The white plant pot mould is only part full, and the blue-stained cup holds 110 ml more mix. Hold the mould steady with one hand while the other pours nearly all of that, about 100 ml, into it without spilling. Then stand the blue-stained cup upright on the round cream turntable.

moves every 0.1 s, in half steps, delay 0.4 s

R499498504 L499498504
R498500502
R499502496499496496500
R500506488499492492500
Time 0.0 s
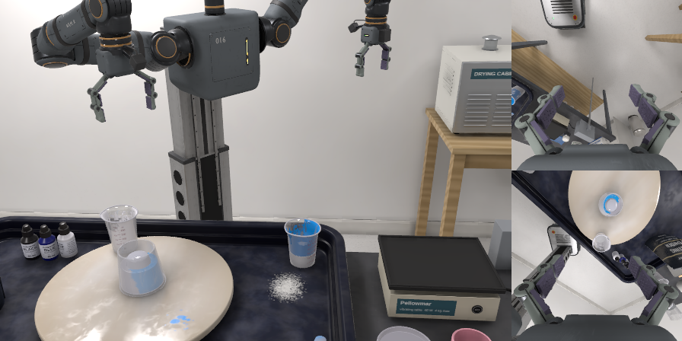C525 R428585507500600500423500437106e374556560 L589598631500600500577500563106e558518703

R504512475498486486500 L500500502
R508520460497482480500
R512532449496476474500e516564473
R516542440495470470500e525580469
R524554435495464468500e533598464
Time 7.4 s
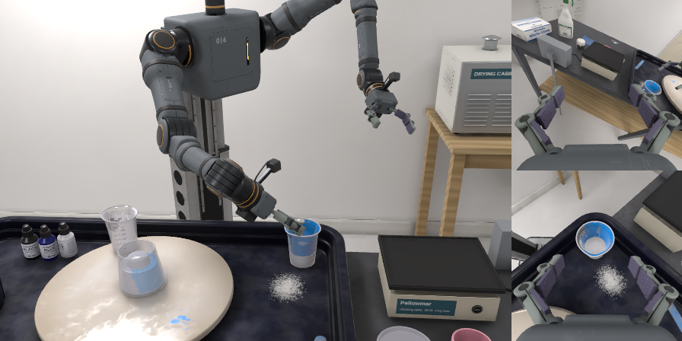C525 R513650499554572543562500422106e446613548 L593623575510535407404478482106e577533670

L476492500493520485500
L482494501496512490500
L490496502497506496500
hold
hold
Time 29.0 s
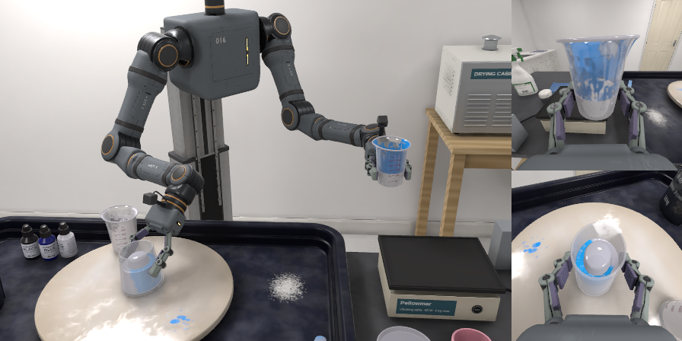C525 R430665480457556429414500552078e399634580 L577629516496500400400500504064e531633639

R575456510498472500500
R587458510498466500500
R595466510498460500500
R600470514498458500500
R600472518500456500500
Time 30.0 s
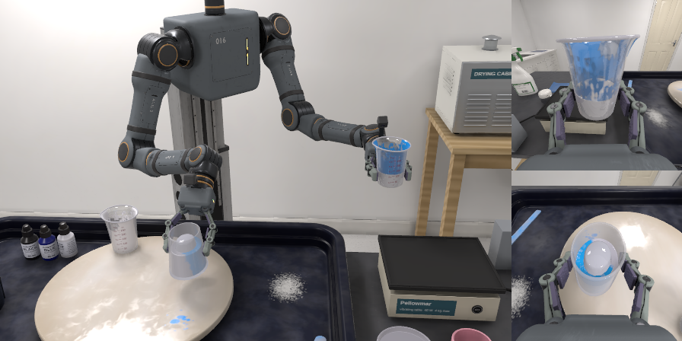C525 R464653482494556417400499507077e411640585 L577629515496500400400500504064e531633639

R607474531498456500500
R607472533500456498500
R607470535500454498500
R608470537500454498500
R608468537500454498500
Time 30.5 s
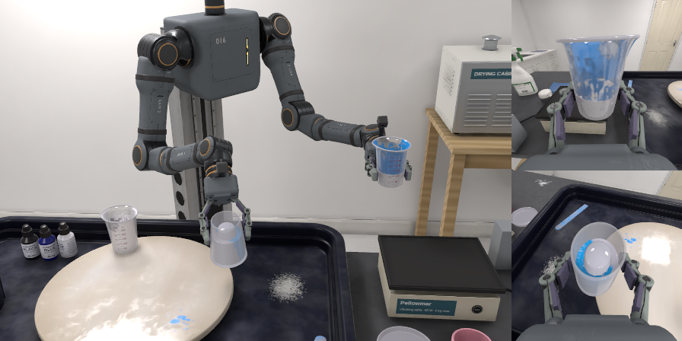C525 R485649486518556419403499477077e421643589 L577629515496500400400500504064e531633639

R608466539500456498500
R606462539500456498500
R606460541500456498500
R604458539500456498500
R604458539500456498500
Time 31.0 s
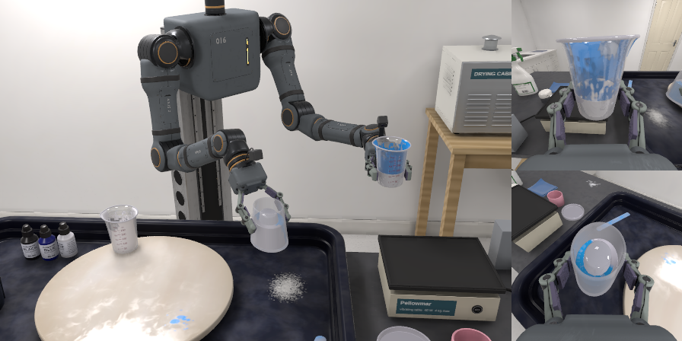C525 R509644493544556430416499446077e434644590 L577629516496500400400500504064e531633639

R602458538500456500500
R595458537500460500500
R585460533500462498500
R569466527500468498500
R555470523500474498500
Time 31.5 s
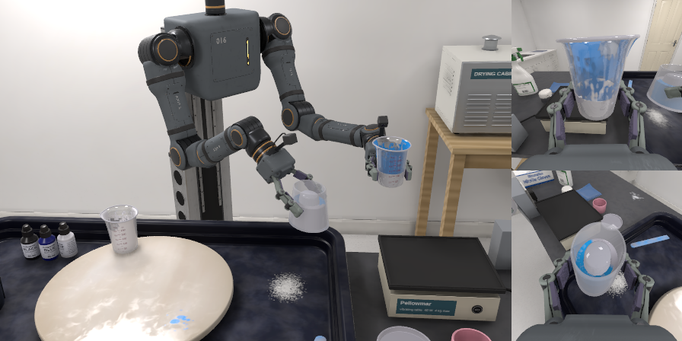C525 R534636501565557450440499420077e449640587 L577629516496500400400500504064e531633639

R539476516500482498500
R526482512500486498500
R513488508
hold
hold
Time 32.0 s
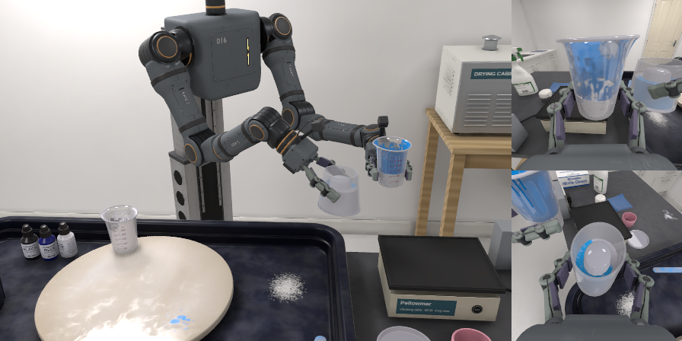C525 R547631505574557464457499410077e459635583 L577629516496500400400500504064e531633639

L497494505500500500500
R497492507
hold
L498496502
L498494500499502496500
L499492496498502490500
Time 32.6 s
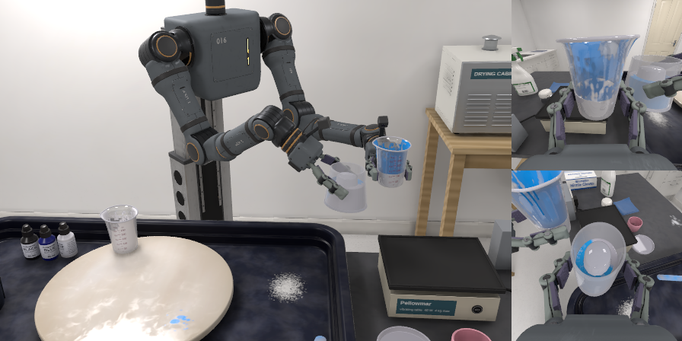C525 R549630505575556466460499408077e460634582 L577629516496500400400500504064e531633639

L500488488497504482500
L501484482496506474500
L502478473496508466500
L501474471496510462500
L499470470495510458500
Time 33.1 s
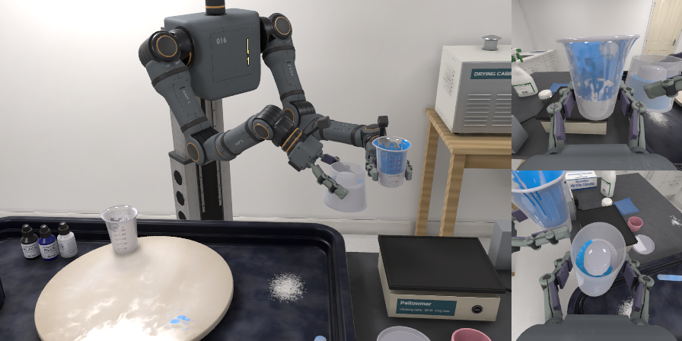C525 R549630506575556466460499408077e460634582 L578629515495500400400505505064e532632638

L497470470495510458500
L495470470495510456500
L493468471495510456500
L492468475495508456500
L490470477495508456500
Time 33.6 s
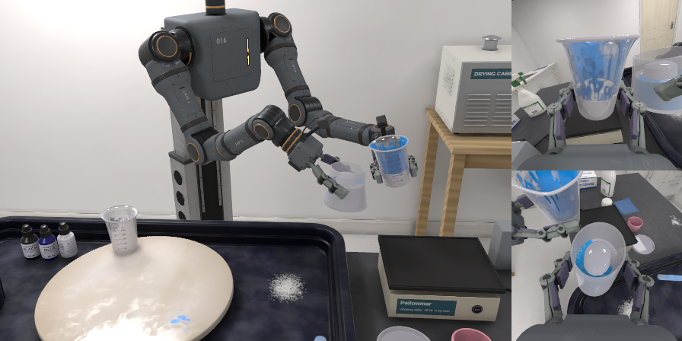C525 R549630506575556466460499408077e460634582 L578624507488498401406533511064e538625631

L487472482493506457500
L485472484493506457500
L484472489493504459500
L485472492493504461500
L486476498492504465500
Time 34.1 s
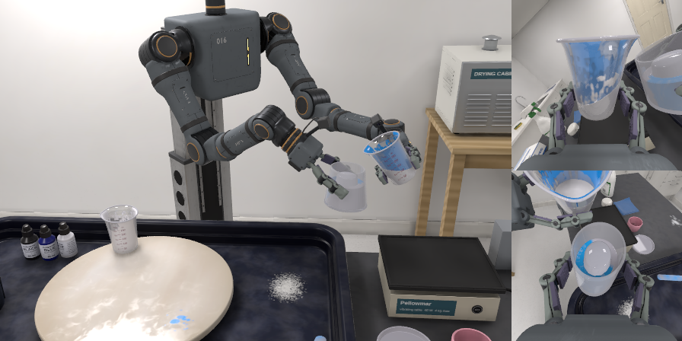C525 R549630506575556466460499408077e460634582 L577619501481500402421560515064e542617625

L486478502493502469500
L488482504494502475500
L491482506494500479500
L493482505495500481500
L495482507495500481500
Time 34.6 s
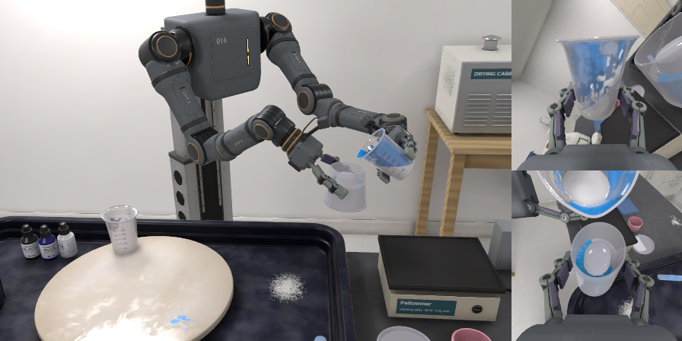C525 R549630506575556466460499408077e460634582 L574614498478500403445583513064e542614623

L495484507497500480500
L495484507497500482500
L495484507497500482500
L493486505495500483500
L493484505495500481500
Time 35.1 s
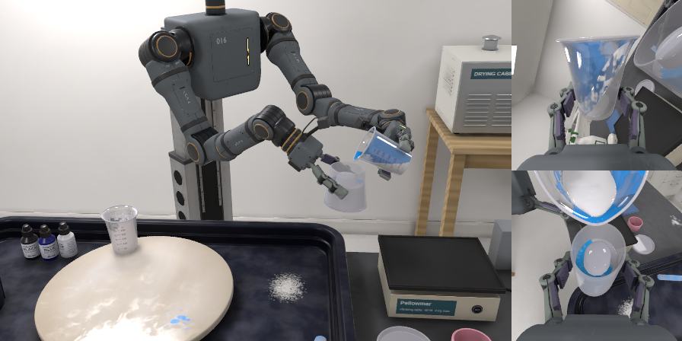C525 R549630506575556466460499408077e460634582 L573612498478500403458590510064e542614623

L493484505495500481500
L493482507495500481500
L491484508495500481500
L491482508495500481500
L491484508497500482500
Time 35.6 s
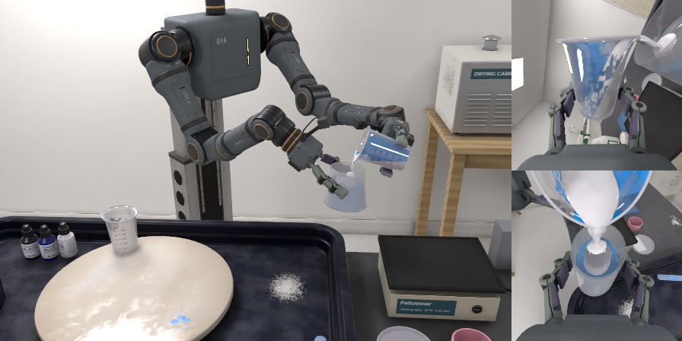C525 R549630506575556466460499408077e460634582 L573609498478501402473596507064e541615623

L491484506497500482500
L489484506497500482500
L489482506495500481500
L489482508495500481500
L489482508495502481500
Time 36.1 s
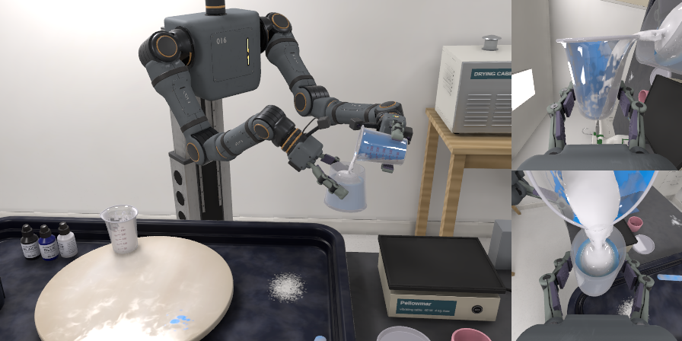C525 R549630506575556466460499408077e460634582 L572607498478501402486599504064e540616623

L489482508497502480500
L489484506497500480500
L489484506495500481500
L487486506495500485500
L489486508496500487500
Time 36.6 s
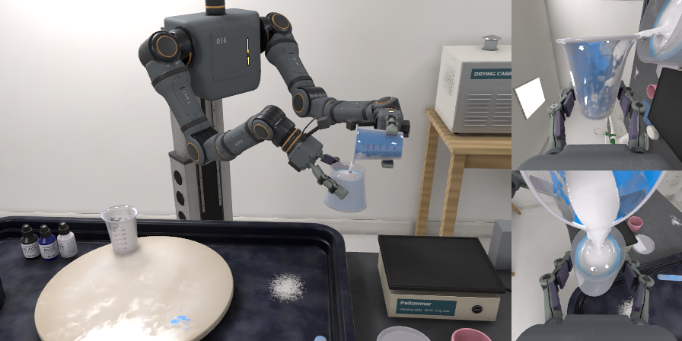C525 R549630506575556466460499408077e460634582 L570604499478501402500600501064e539616623

L491490508498500488500
L493492507
hold
hold
hold
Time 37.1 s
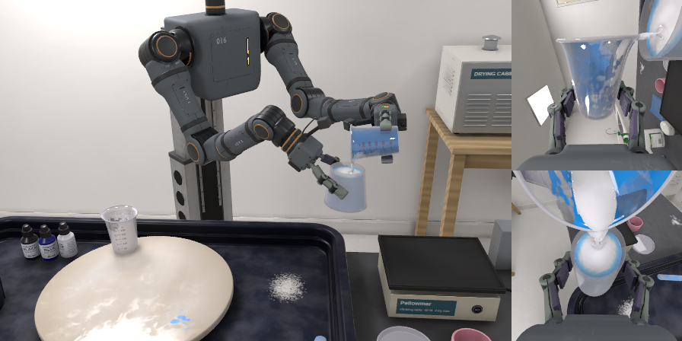C525 R549630506575556466460499408077e460634582 L568602499478501402514599498064e537617623

hold
hold
hold
hold
hold
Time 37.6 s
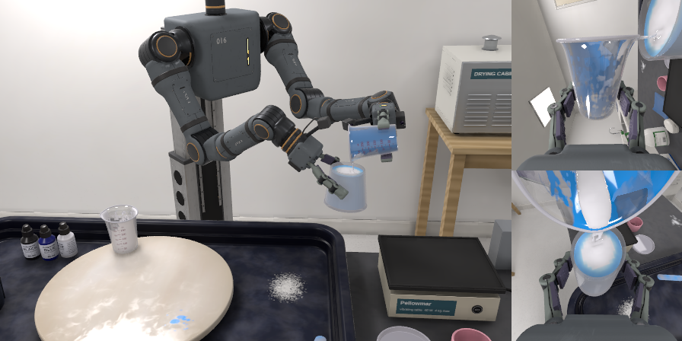C525 R549630506575556466460499408077e460634582 L568601499478502402516599498064e537617623

hold
hold
hold
hold
hold
